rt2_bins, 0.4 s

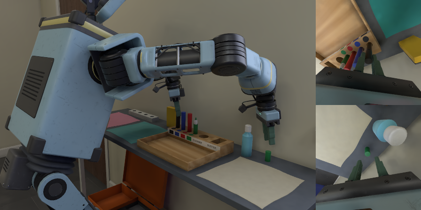R 547 -512 89, 13 -11 -98, 65 76 0, 37. L 467 -99 122, 13 -13 -98, 71 71 0, 19. Base. Camera -398 -989 452, 62 75 -23, 77 -64 0

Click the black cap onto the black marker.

0 128 128 128 128 128 128 168 128 128 124 128 128 128 233 128 128 128
